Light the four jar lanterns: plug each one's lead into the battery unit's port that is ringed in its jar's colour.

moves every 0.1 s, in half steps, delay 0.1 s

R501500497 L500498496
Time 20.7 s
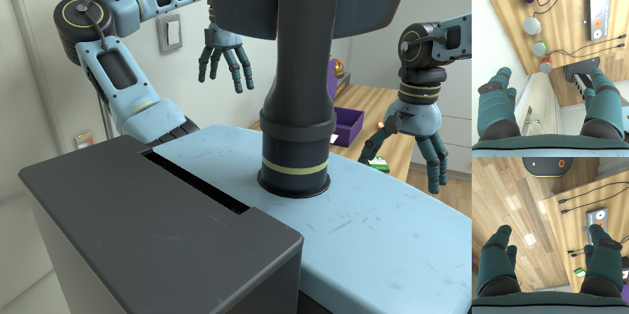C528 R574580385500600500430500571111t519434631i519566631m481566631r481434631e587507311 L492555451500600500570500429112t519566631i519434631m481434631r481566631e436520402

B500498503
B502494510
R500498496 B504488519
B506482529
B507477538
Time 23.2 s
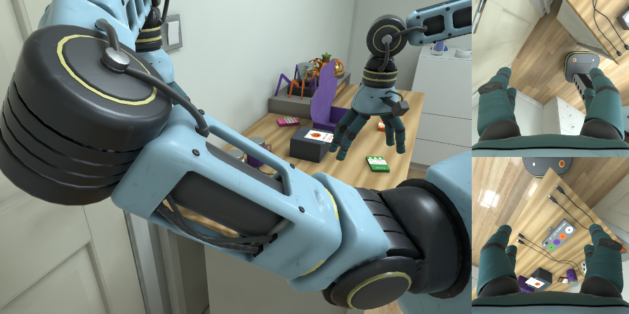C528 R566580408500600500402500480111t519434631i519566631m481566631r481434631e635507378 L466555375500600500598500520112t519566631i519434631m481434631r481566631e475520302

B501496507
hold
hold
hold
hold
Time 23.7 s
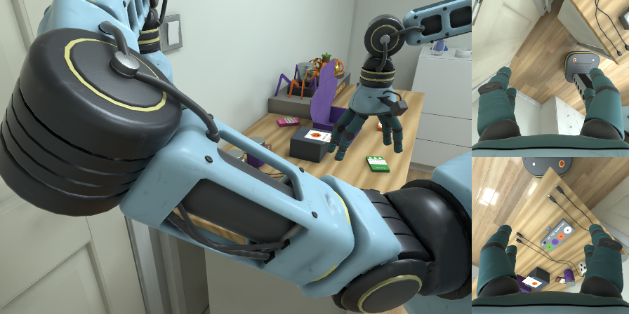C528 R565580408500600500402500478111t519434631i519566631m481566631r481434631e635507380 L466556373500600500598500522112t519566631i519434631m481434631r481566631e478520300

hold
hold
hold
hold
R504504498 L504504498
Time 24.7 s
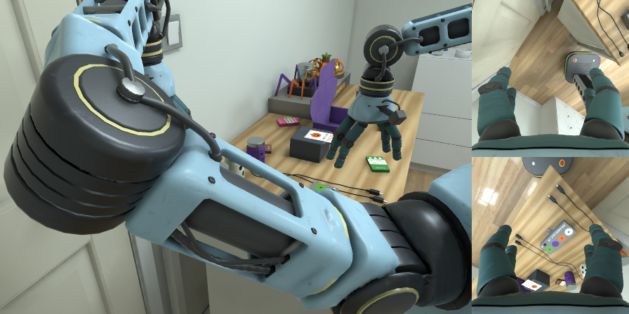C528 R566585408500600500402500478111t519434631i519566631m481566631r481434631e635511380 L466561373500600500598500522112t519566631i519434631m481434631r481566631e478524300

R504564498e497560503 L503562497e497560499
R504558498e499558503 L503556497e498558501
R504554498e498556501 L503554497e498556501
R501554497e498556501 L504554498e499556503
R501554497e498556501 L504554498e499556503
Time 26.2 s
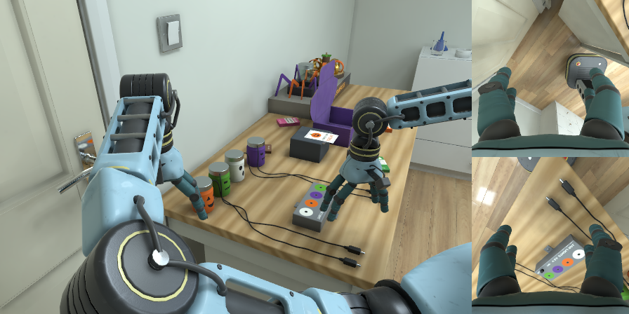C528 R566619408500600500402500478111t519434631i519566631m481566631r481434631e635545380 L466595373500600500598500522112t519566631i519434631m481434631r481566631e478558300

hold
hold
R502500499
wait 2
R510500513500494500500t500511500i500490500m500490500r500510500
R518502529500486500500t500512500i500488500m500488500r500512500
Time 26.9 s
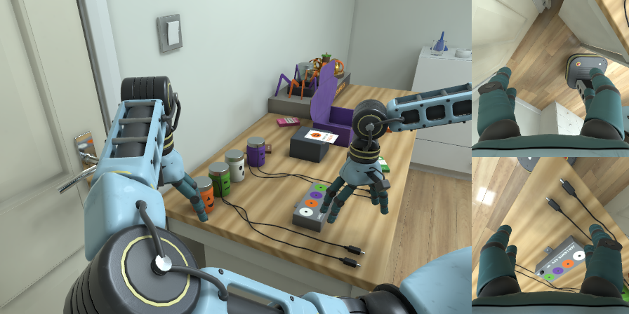C528 R566620408500600500402500478111t519434631i519566631m481566631r481434631e635547380 L466595373500600500598500522112t519566631i519434631m481434631r481566631e478560300

R527502549500464500500t500511500i500489500m500489500r500511500
R532504560500440500500t500510499i500490499m500490499r500510499
R536502565500416500500t500511500i500489500m500489500r500511500
R536504565500398500500t500511500i500489500m500489500r500511500
R537502562501386502500t500512500i500489500m500489500r500511500
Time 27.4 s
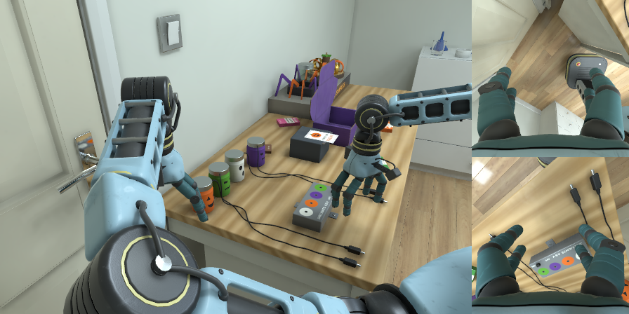C528 R571620418500600499416500446078t519454631i519548631m481548631r481452631e639551386 L466595373500600500598500522112t519566631i519434631m481434631r481566631e478560300

R535504563503382501500t500512500i500489500m500489500r500511500
R534504561503380501500t500512500i500489500m500489500r500511500
R533504559502380499500t500512500i500489500m500489500r500511500
R533504559502380499500t500512500i500488500m500488500r500512500
R533504558502380499500t500511500i500488500m500488500r500512500e509536525
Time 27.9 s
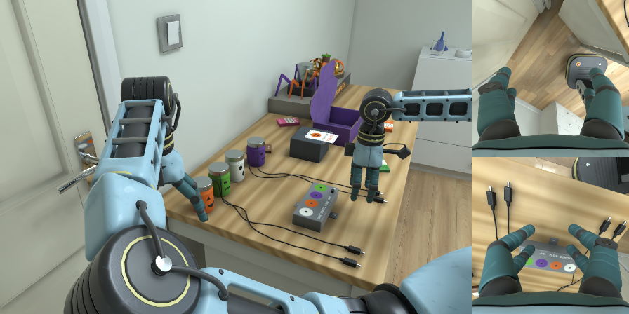C528 R577621431500600500483500401045t519471631i519533631m481533631r481467631e644559394 L466595373500600500598500522112t519566631i519434631m481434631r481566631e478560300

R532506556500378500500t500506500i500488500m500488500r500512500e507534521
R532506556500378500500t500504500i500494500m500494500r500506500
R531506554501378502500i500498499m500498499r500502499
R529508550503378501500t500507498i500491497m500491497r500509497
R529510549503378501500t500501500i500497500m500497500r500503500
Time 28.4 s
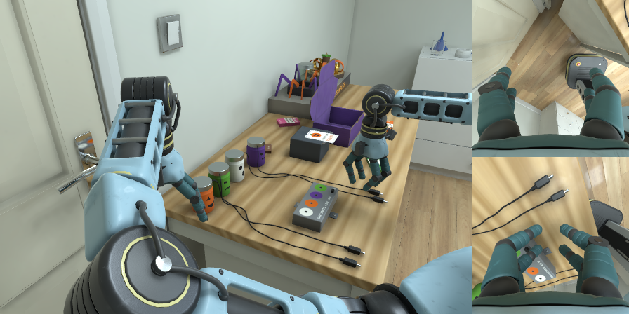C528 R583622443500600499562499422024t519481631i519522631m481522631r481478631e646567399 L466595373500600500598500522112t519566631i519434631m481434631r481566631e478560300

R527510545502378499500t500499500
R524512544502378499500
R523512540500378500500
R521514537500378500500
R521516532501378502500e493520510
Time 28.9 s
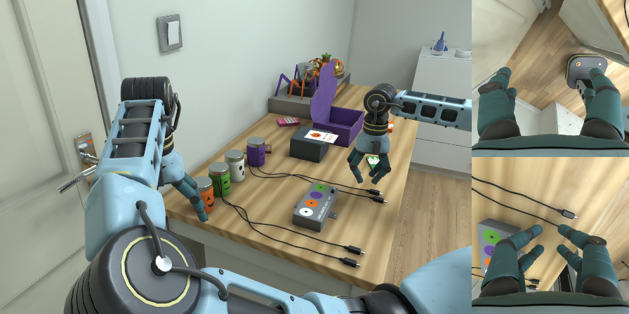C528 R588624452500600500600500495021t519481631i519519631m481519631r481481631e646574402 L466595373500600500598500522112t519566631i519434631m481434631r481566631e478560300

R519518529503378501500
R516518526503380501500
R514518520502390499500
R512520517500406500500
R509520511500428500500
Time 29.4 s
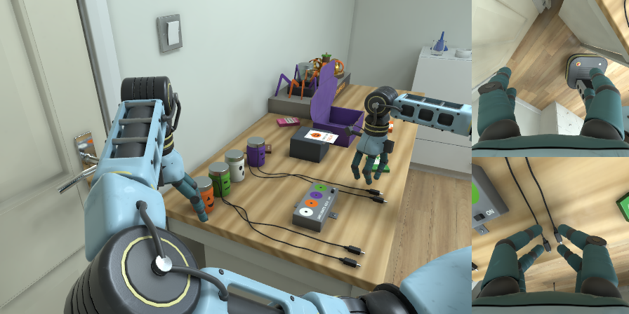C528 R591628458500600500572500569022t519481631i519519631m481519631r481481631e646578404 L466595373500600500598500522112t519566631i519434631m481434631r481566631e478560300

R506520508500450500500
R503518503500470500500
R503512501500484500500
hold
hold
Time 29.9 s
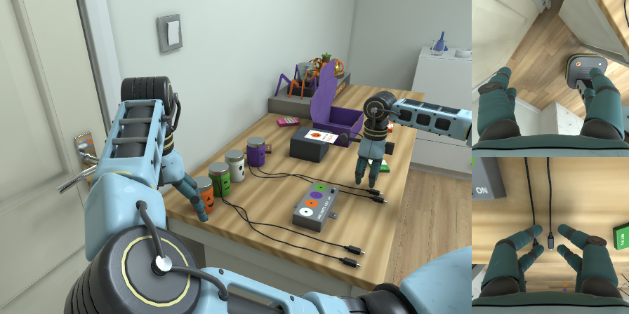C528 R592632459500600500549500587022t519481631i519519631m481519631r481481631e645581404 L466595373500600500598500522112t519566631i519434631m481434631r481566631e478560300

hold
hold
hold
hold
R505500496
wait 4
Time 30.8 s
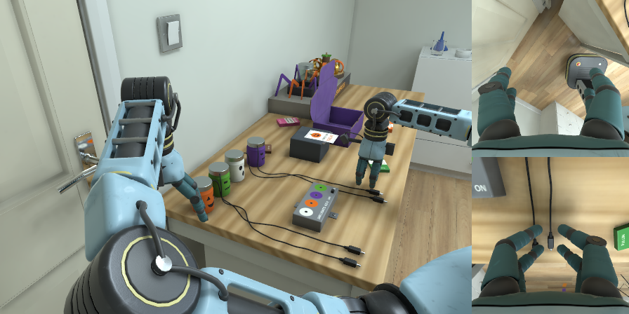C528 R592632459500600500549500587022t519481631i519519631m481519631r481481631e646581405 L466595373500600500598500522112t519566631i519434631m481434631r481566631e478560300

R504500498
R504504498
R505510498
R505512498
R506514499
R505514498
R505514498
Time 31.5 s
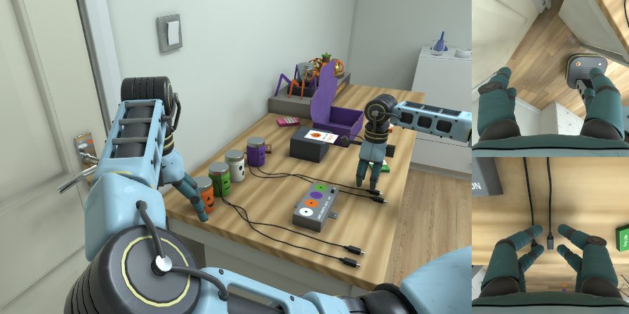C528 R593634459500600500549500587022t519481631i519519631m481519631r481481631e647581405 L466595373500600500598500522112t519566631i519434631m481434631r481566631e478560300

R505512498
R505512498
R505512498
R504514498
R504514498
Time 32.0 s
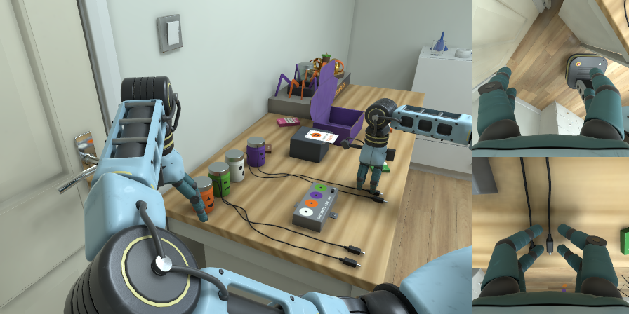C528 R593637459500600500549500587022t519481631i519519631m481519631r481481631e648582405 L466595373500600500598500522112t519566631i519434631m481434631r481566631e478560300

R502514499
R502514499
R502514499
R502512499
R502500499
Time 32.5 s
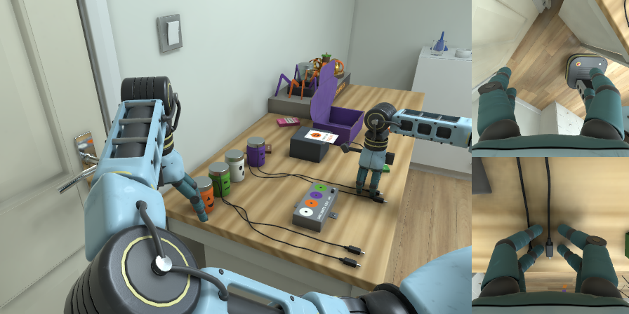C528 R593639459500600500549500587021t519481631i519519631m481519631r481481631e648584405 L466595373500600500598500522112t519566631i519434631m481434631r481566631e478560300

hold
Rr500499500
Ri500501500m500501500
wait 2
R501498497t500503500i500497500m500496500r500504500
R499498498501498502500t500505500i500495500m500495500r500505500
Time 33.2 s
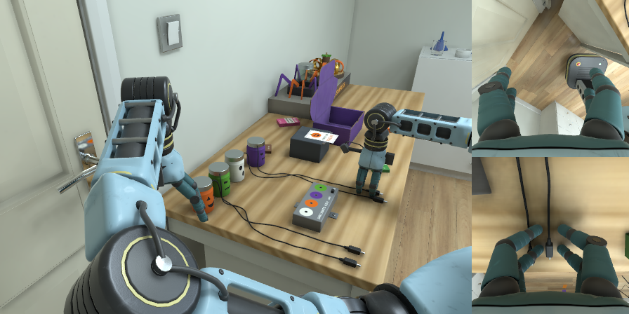C528 R593639459500600500549500587021t519481631i519519631m481519631r481481631e648584405 L466595373500600500598500522112t519566631i519434631m481434631r481566631e478560300

Rt500505500m500495500r500505500
Rt500505500i500495500m500495500r500505500
Rt500505500i500495500m500495500r500505500
Rt500505500i500495500m500495500r500505500
Rt500505500i500495500m500500499r500501500
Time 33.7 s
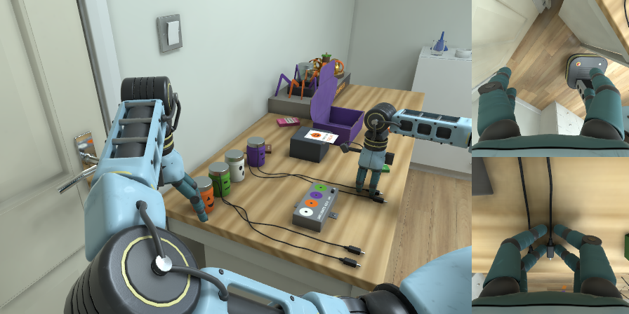C528 R593639459499600500548500588007t519488631i519512631m481513632r481487632e648584405 L466595373500600500598500522112t519566631i519434631m481434631r481566631e478560300

Rt500505500i500495500m500500499r500500499
Rt500505500i500495500
Rt500503499i500494498m500492498r500509497
Rt500516491i500475485m500472486r500529485
Rt500529479i500459465m500456466r500545466
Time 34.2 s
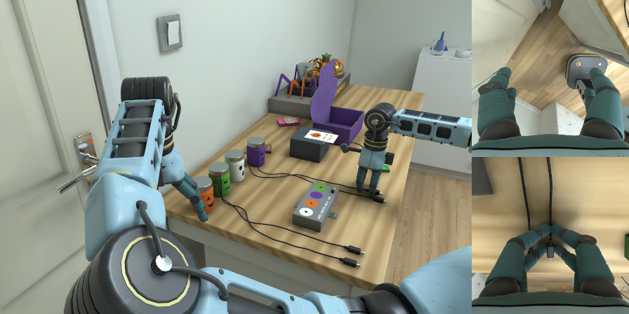C528 R593639459499600500548500588000t519494631i519507631m481513631r481488631e648584405 L466595373500600500598500522112t519566631i519434631m481434631r481566631e478560300

Rt500535470i500454449m500450450r500550450
Rt500533472i500455450
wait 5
Rt500504496i500479485
Rt500484502i500513501
hold
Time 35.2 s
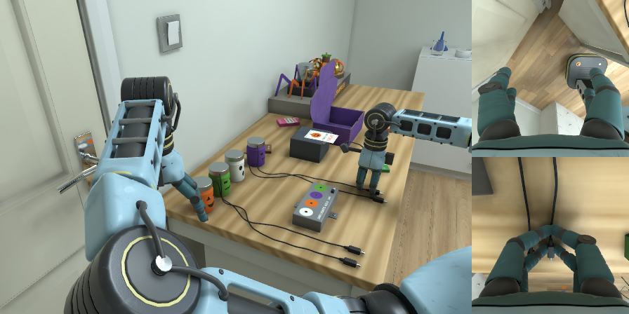C528 R593639459499600500548500588000t518496629i519505630m481512631r481490631e648584405 L466595373500600500598500522112t519566631i519434631m481434631r481566631e478560300

Ri500515502
hold
hold
hold
hold
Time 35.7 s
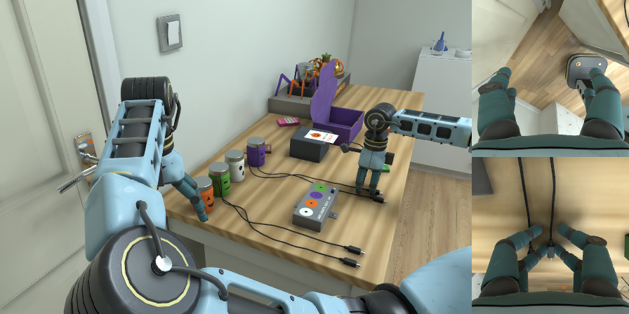C528 R593639459499600500548500588022t518481631i519519631m481512631r481490631e648584405 L466595373500600500598500522112t519566631i519434631m481434631r481566631e478560300

hold
R501482497
R500464496
R493438490501500508500
R485420481505502520500
R473412470510500537500
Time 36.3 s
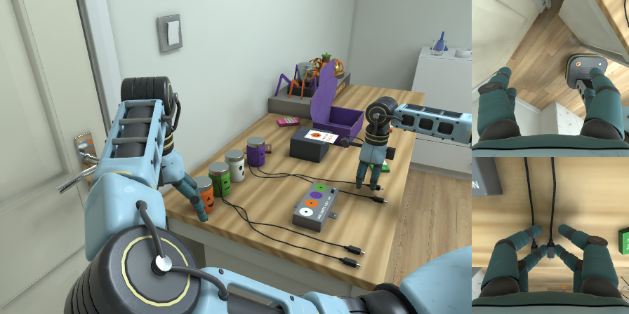C528 R592633458498600501548501588022t518481631i519519631m481512631r481490631e648582405 L466595373500600500598500522112t519566631i519434631m481434631r481566631e478560300

R465416461515500553500
R454426453519498562500
R447436447520496568500
R438446440522492569500
R433456438522488569500
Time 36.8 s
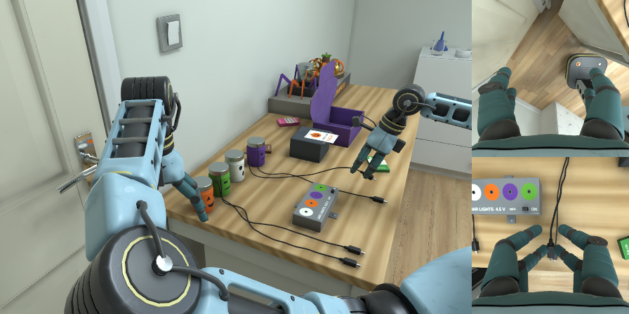C528 R582618451462592512546508589022t518480631i519519631m481512631r481490631e664579402 L466595373500600500598500522112t519566631i519434631m481434631r481566631e478560300

R428466434522484569500e569534482
R426474434522482569500
R426484433522480567500
R426492434522478567500
R428500438522474567500
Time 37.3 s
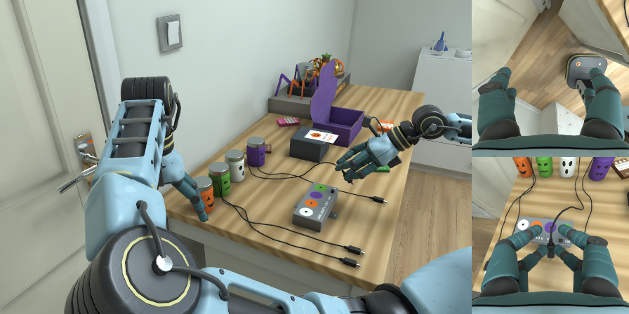C528 R567612438424563518531510595022t518480631i519519631m481512631r481490631e678585398 L466595373500600500598500522112t519566631i519434631m481434631r481566631e478560300

R430506442522472567500
R434512446522470567500
R437518454521470565500
R446522463516472561500
R455526474512476552500
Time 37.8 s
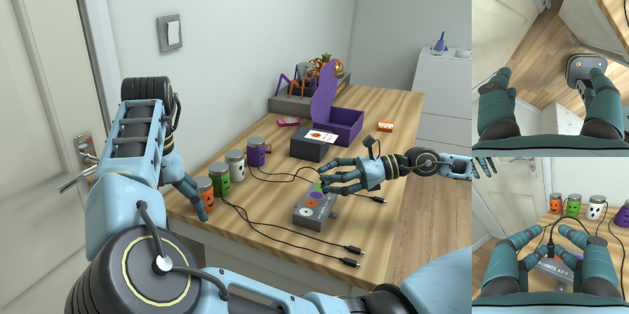C528 R553612428404526507509506599022t518480631i519519631m481512631r481490631e679603399 L466595373500600500598500522112t519566631i519434631m481434631r481566631e478560300

R467526480509482540500
R475526487506490528500
R482522490
R489516494501498508500
hold
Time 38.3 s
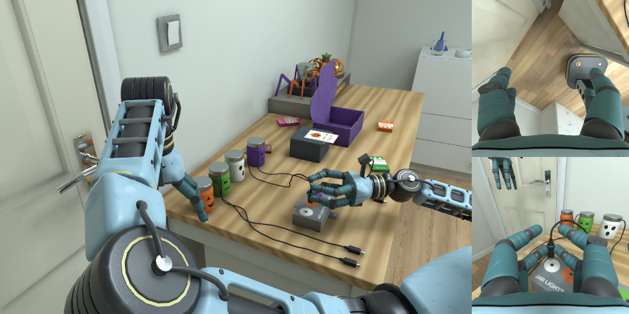C528 R545617424400500496496500600022t518480631i519519631m481512631r481490631e671629396 L466595373500600500598500522112t519566631i519434631m481434631r481566631e478560300

R499504498
hold
hold
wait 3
R502502499502500499500
R500506500
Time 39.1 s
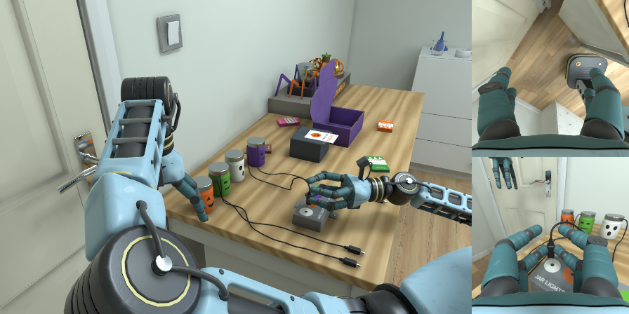C528 R545618424400499496496500600022t518480631i519519631m481512631r481490631e669631396 L466595373500600500598500522112t519566631i519434631m481434631r481566631e478560300

R498510501503500497500
R496512502503500497500
R498512501
R500512500
R502512499
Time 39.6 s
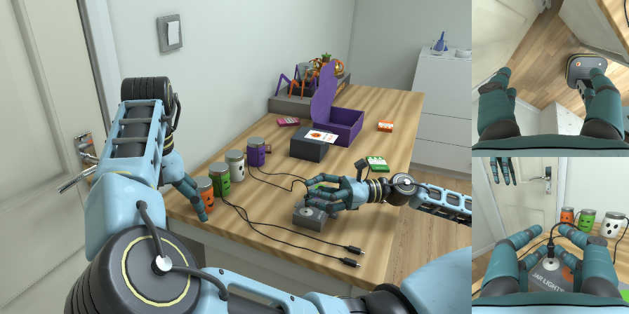C528 R544620424400501496496498600022t518480631i519519631m481512631r481490631e669631396 L466595373500600500598500522112t519566631i519434631m481434631r481566631e478560300

R502512499
R502512499
R502512499
R504512498
R504514498
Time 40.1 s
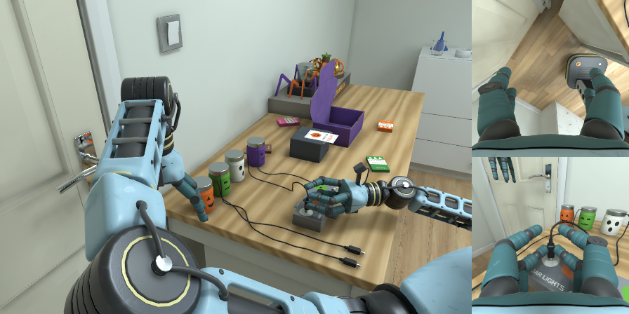C528 R544623424400501496496498600022t518480631i519519631m481512631r481490631e668633395 L466595373500600500598500522112t519566631i519434631m481434631r481566631e478560300

R501514497
R502514499
R502516499
R502518499
R502518499
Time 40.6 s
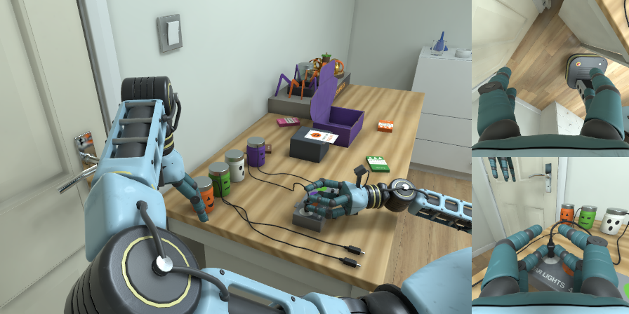C528 R544625424400501496496498600022t518480631i519519631m481512631r481490631e668634394 L466595373500600500598500522112t519566631i519434631m481434631r481566631e478560300

R502516499
R502518499
R502520499
R502500499499500498500
hold
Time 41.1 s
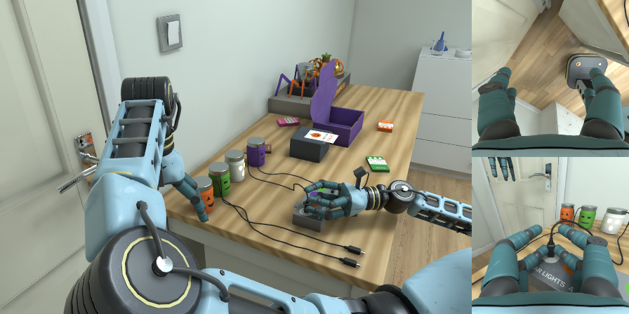C528 R544625424400500496496497600022t518480631i519519631m481512631r481490631e668636394 L466595373500600500598500522112t519566631i519434631m481434631r481566631e478560300

hold
hold
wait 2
R504500498m500466478r500534478
R505500498m500496499r500504499
R508502499t500498500i500502500m500502500r500498500
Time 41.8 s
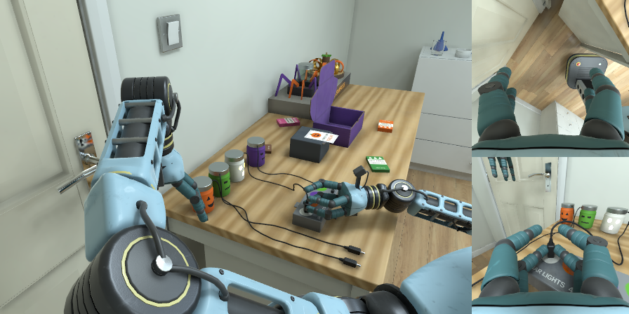C528 R544625424400501496496498600022t518480631i519519631m481512631r481490631e668635394 L466595373500600500598500522112t519566631i519434631m481434631r481566631e478560300

R513500499t500495500i500505500m500504500r500496500
R523496498t500491500i500510500m500513499r500486499
R536488497501498497500t500488500i500512500m500521499r500477499
R553480491499496487500t500492500i500509500m500516499r500482499
R563474485496492476500i500505500m500509500r500490500
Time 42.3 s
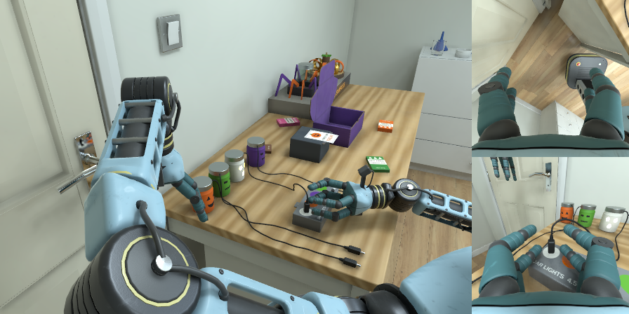C528 R548624424400502496496498600042t518470631i519529631m481527631r481473631e671634393 L466595373500600500598500522112t519566631i519434631m481434631r481566631e478560300

R562470476493488459500m500502500
R553470472491488445500
R542472468492490433500
R535474465494494428500
R526478460497500425500
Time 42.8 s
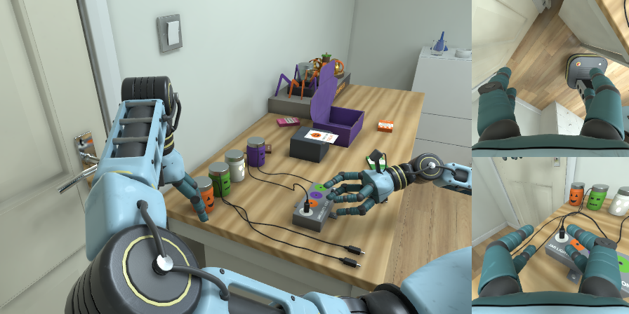C528 R559620419406533488489506599047t518468631i519532631m481532631r481468631e680617397 L466595373500600500598500522112t519566631i519434631m481434631r481566631e478560300

R519482459499506426500
R511486456499514426500e453388523
R506492455500520428500
R502496455501524429500
R499502459501528429500
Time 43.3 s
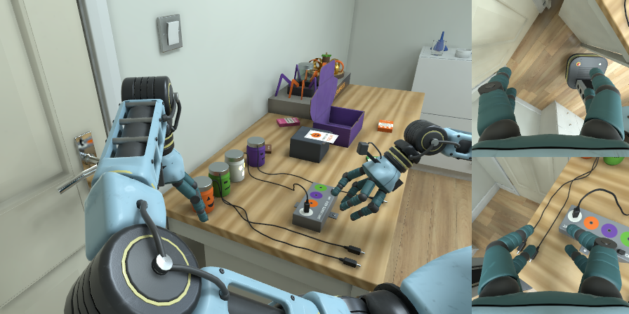C528 R562618410434574492500511599047t518468631i519532631m481532631r481468631e674594402 L466595373500600500598500522112t519566631i519434631m481434631r481566631e478560300

R497508460500532432500
R495512465499536435500
R494518468496540438500
R494524472495540441500
R494528476494538448500
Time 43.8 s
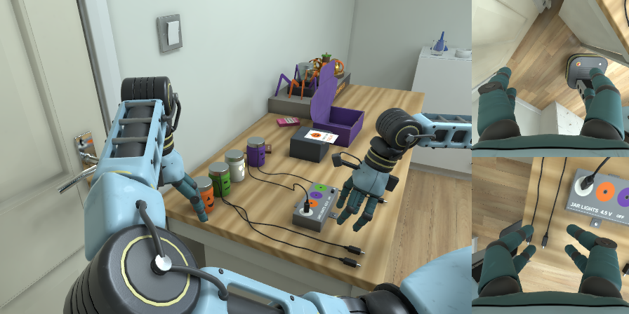C528 R561621403473596501527506596047t518468631i519532631m481532631r481468631e654578403 L466595373500600500598500522112t519566631i519434631m481434631r481566631e478560300

R494530483495534456500
R496532486497526469500
R499532492497520479500
R499526494
R501518497498506495500
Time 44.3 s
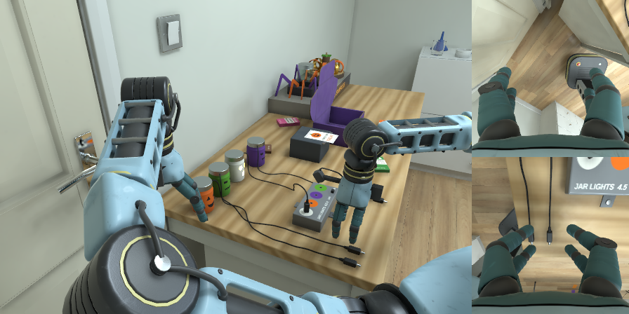C528 R561627400499600501547500588047t518468631i519532631m481532631r481468631e638574402 L466595373500600500598500522112t519566631i519434631m481434631r481566631e478560300

hold
hold
hold
hold
R501512497t500505500i500495500m500495500r500505500e499498498
R502526499
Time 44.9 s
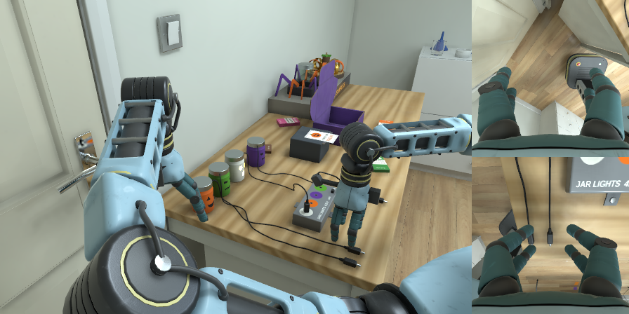C528 R561629400501600500548500588047t518468631i519532631m481532631r481468631e637575402 L466595373500600500598500522112t519566631i519434631m481434631r481566631e478560300

R502536499t500505500i500495500m500495500r500505500
R502540499t500505500i500495500m500495500r500505500
R502536499t500505500i500495500m500495500r500505500
R502532499t500505500i500495500m500495500r500505500
R502522499t500505500i500495500m500495500r500505500
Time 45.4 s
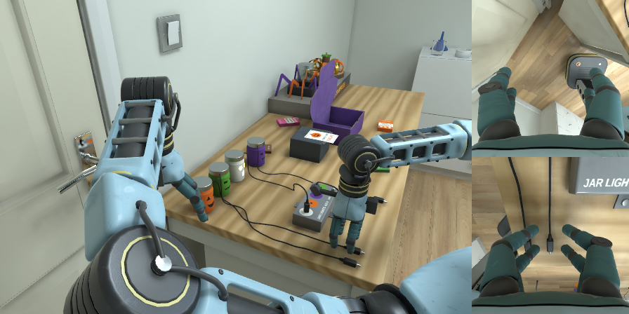C528 R561636400501600500548500588032t518476631i519524631m481525631r481475631e637576402 L466595373500600500598500522112t519566631i519434631m481434631r481566631e478560300

R501516497t500505500i500495500m500495500r500505500
R502510499t500505500i500495500m500495500r500505500
R502508499t500505500i500495500m500495500r500505500
Rt500505500i500495500m500495500r500505500
Rt500505500i500495500m500495500r500505500
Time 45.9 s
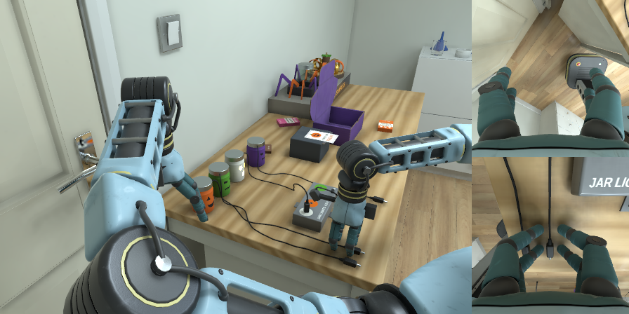C528 R560639401501600500548500588019t518483631i519518631m481519631r481481631e636578403 L466595373500600500598500522112t519566631i519434631m481434631r481566631e478560300

Rt500505500i500495500m500495500r500505500
Rt500505500i500495500m500495500r500505500
Rt500505500i500495500m500495500r500505500
Rt500505500i500495500m500499500r500501500
Rt500505500i500495500
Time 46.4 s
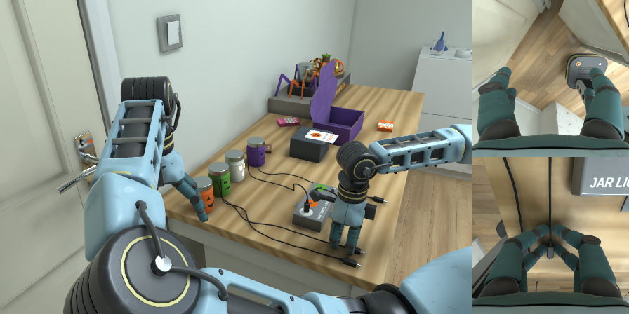C528 R560639401501600500548500588003t518491631i519511631m481513632r481487632e636578403 L466595373500600500598500522112t519566631i519434631m481434631r481566631e478560300

Rt500505500i500495500m500500499r500500499
Rt500505500i500495500
Rt500506499i500494499
Ri500493499
Ri500492499
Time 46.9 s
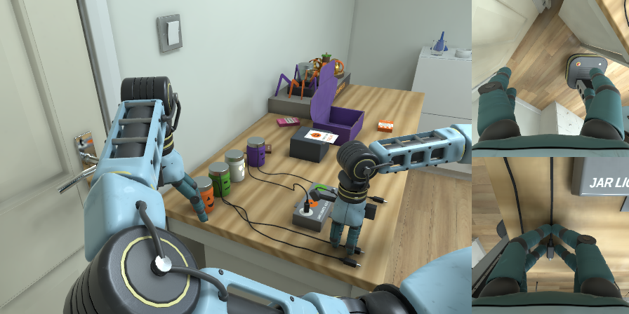C528 R560639400501600500548500588000t518495632i519508632m481514631r481486631e636578403 L466595373500600500598500522112t519566631i519434631m481434631r481566631e478560300

Rt500511494i500485492m500487495r500513495
Rt500526483i500464474m500466479r500534479
Rt500536470i500452451m500453459r500547459
Rt500538467i500451445m500452452r500548453
hold
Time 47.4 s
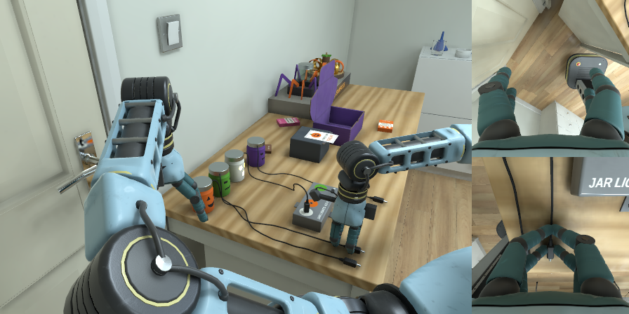C528 R560639401501600500548500588000t518498631i519506632m481511630r481489630e636578403 L466595373500600500598500522112t519566631i519434631m481434631r481566631e478560300

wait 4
Rt500511491i500473480
Rt500483501i500510499
hold
Rt500486501i500513500
Ri500510501
Rt500495500
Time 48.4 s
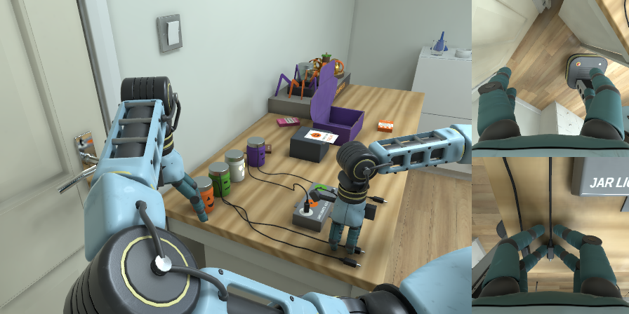C528 R560639401501600500548500588015t518483631i519514631m481511630r481489630e636578403 L466595373500600500598500522112t519566631i519434631m481434631r481566631e478560300

hold
hold
hold
R502484499
R502468499
